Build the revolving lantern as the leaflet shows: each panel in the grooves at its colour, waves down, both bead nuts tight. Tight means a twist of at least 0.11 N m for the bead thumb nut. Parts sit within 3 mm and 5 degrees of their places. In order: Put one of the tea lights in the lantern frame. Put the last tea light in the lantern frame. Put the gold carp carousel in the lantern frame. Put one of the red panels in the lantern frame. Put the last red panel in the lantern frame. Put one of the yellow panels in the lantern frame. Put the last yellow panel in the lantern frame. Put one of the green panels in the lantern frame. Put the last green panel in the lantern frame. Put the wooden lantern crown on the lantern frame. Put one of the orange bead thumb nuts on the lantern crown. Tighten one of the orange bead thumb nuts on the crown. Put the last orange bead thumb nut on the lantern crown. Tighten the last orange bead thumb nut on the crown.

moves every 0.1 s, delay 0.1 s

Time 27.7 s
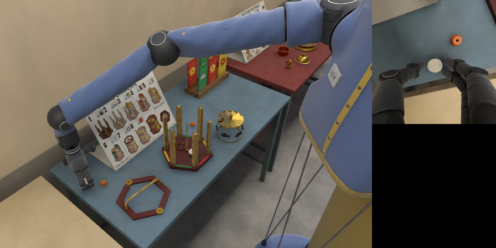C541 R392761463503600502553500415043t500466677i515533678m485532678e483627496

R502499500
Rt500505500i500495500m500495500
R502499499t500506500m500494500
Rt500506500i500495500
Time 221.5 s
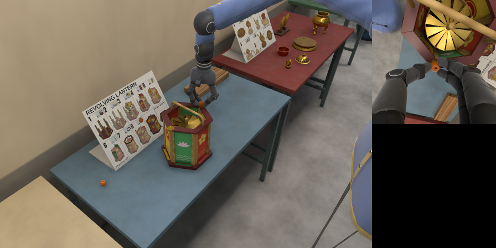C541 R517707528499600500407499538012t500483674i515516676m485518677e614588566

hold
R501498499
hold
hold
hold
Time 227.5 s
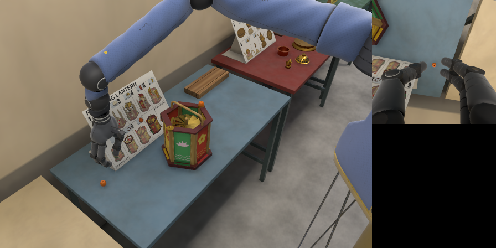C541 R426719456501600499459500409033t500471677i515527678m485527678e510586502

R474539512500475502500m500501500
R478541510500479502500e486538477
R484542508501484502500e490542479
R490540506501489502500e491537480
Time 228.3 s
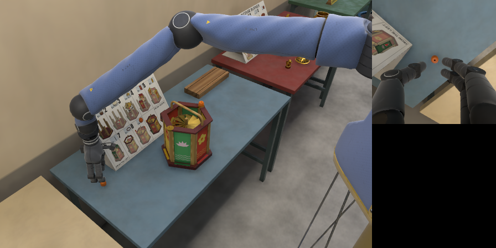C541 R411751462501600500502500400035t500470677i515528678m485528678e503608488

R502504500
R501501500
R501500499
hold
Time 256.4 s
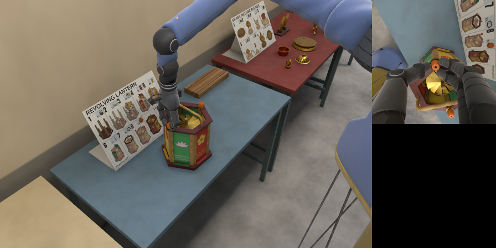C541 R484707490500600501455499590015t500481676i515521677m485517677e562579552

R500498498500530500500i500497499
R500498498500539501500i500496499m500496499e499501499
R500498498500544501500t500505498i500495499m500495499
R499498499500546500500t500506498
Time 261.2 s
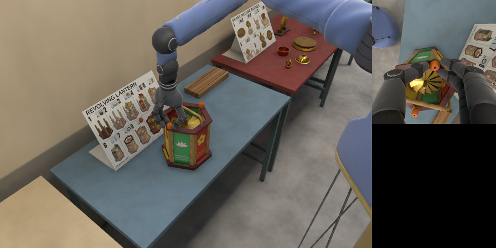C541 R484707491499600501405499533024t500476676i515524678m485523677e565590554

R501498501500455500500m500501501
R500498500500455500500t500499500
R500499500500455500500
R500498500500455500500e499496499
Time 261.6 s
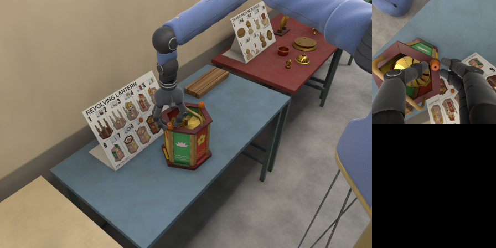C541 R484707491500600501406500465027t500475677i515524678m485524678e565589554

R500498501501454500500
R500498500501454500500
R500499500500454499500
R499498499500454500500e499498499
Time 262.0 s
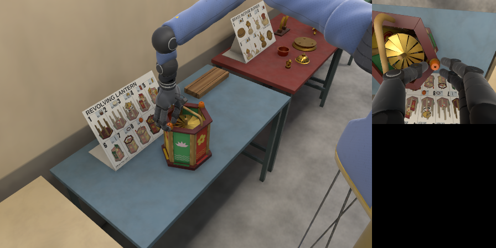C541 R483707492500600501452501412027t500474677i515524678m485524678e565588554

R499498499500455500500
R500498499501455500500
R500498498501455500500e496495498
R501499498500454499500
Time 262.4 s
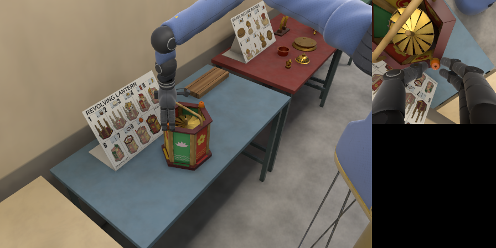C541 R482706492499600501520501402027t500474677i515524678m485524678e564586553

R500499498500454500500
R500499498500455500500
R500497498500454500500e499497499
R501498497500453500500
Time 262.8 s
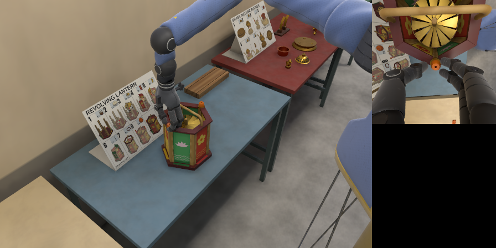C541 R482707491500600501579501439027t500474677i515524678m485524678e563585553

R501498497501452500500
R501498497501452500500e496495498
R502499498500452500500
R502499498500453500500
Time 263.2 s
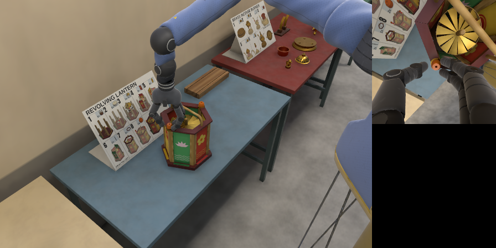C541 R482706491500600501600500508027t500474677i515524678m485524678e562583552

R503499498500453500500e498499498
R502497497500452500500
R502498498500452500500
R503499499500453499500e499497499
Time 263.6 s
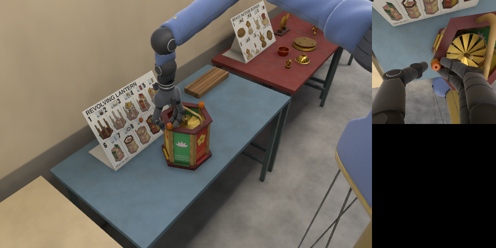C541 R482706490499600501568500573027t500474677i515524678m485524678e562582552

R503498499500454499500
R502497498500455500500
R503498499500455500500e499497499
R503499500500456500500t500501500i500499500m500499500
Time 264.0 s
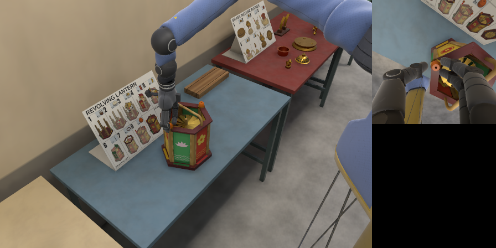C541 R483706490500600501504499600027t500474677i515524678m485524678e562580552

R503498499500462500500t500504499i500497499m500496499
R502498499500471500500t500501500i500499500m500499500
R501498499500485500500t500503499i500497499m500497499
Rt500499500i500500501m500499500
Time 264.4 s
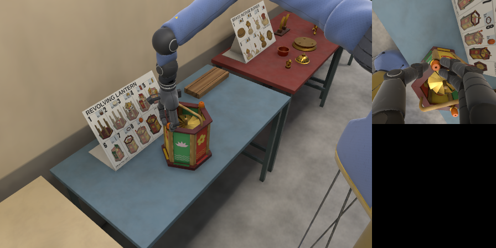C541 R483707490500600501454499589023t500477676i515523678m485522678e562580552

Rt500503499i500498499m500497499
Rt500503500i500496500m500496500
Rt500503501i500495500m500496500
Rt500503501m500501500
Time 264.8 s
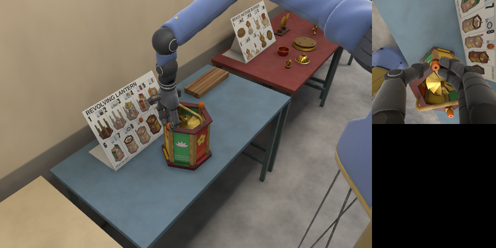C541 R483707490500600501453499588018t500479676i515520678m485520678e562580552

Rt500503501i500501500
Rt500505500
Rt500501499i500498499m500498499
Rt500503498i500494498m500495499
Rt500504498i500492498m500493499
R501498499500503500500i500494498m500495499
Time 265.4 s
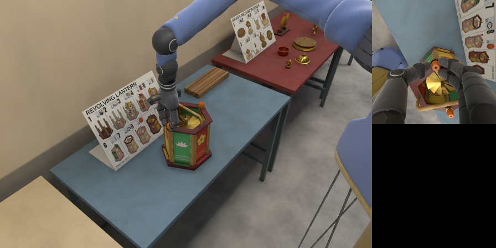C541 R483707490500600501454499589015t500482676i515518678m485519678e562580552

R501498499500513500500i500495499
R501498498500525501500i500496499e499501499
R500498498500536501500t500505498
R500498498500543500500t500506498i500495499m500496499
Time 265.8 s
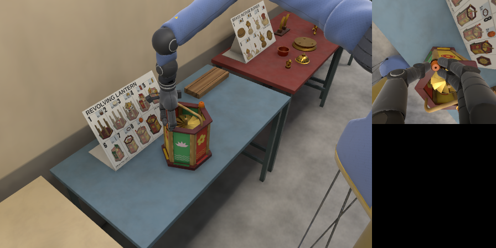C541 R483707490499600501488499599014t500482676i515518678m485519678e562580552

R500499499500546500500i500494498m500495498e498504499
R500499499500547500500m500494498
R500498499500548501500t500506498
R500498499500548501500e500504500
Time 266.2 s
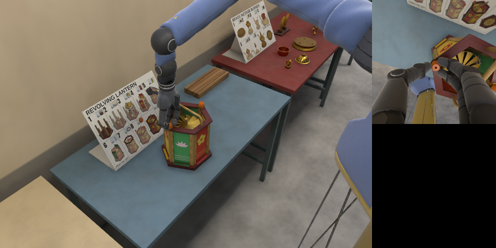C541 R482707490499600501556500583014t500482676i515518678m485519678e562582552

R500498500500548500500
R500498499500547500500
R500499500500547500500e500504500
R501498500500548500500
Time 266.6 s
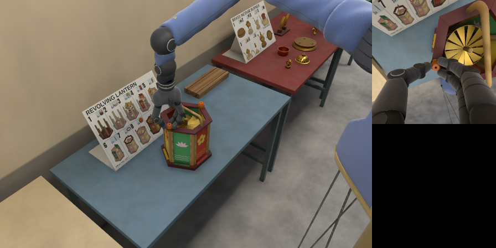C541 R482707491500600501597500523013t500482676i515518678m485519678e562583552

R501498500500548501500
R501499500500548501500e500503500
R501498500500548500500
R501499500500547500500
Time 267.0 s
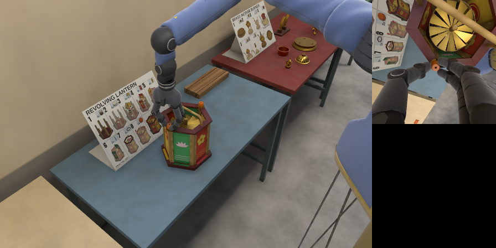C541 R482707491500600501587501451013t500482676i515518678m485519678e563584553

R501498500500547500500
R501498500500547500500e500503500
R501499500500546501500
R501499500500546501500
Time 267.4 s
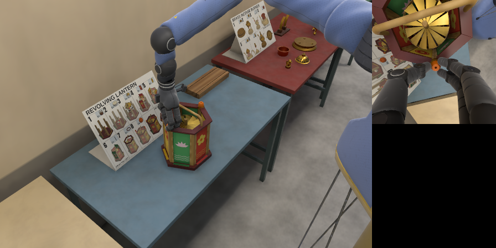C541 R482707492500600501533501406013t500482676i515518678m485519678e564586553

R502498500500546500500
R502498500500546500500e502502501
R502499500500546501500
R502498499500546500500
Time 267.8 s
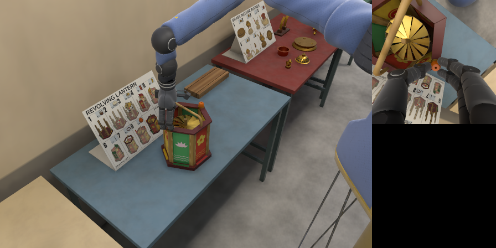C541 R483707492499600501464500407013t500482676i515518678m485519678e565588554

R502499499500546500500e499501500
R502499499500545500500
R503499499500546500500
R503499499500546500500
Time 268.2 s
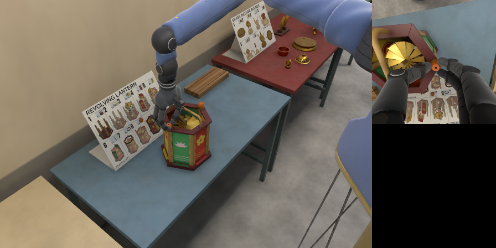C541 R483707491500600500412500453013t500483676i515518678m485519678e565588554

R503498499501545500500e500502500
R503499499501545500500
R502498498500545501500
R502499499500540501500e501501501
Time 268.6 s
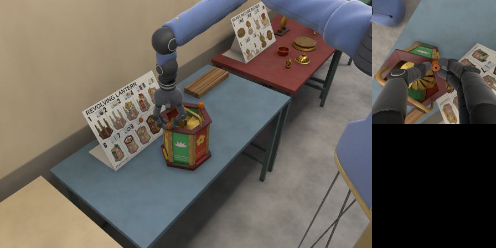C541 R483707491499600501402499521013t500483676i515518678m485519678e565590554

R503499499500533500500
R503499499500520500500
hold
hold
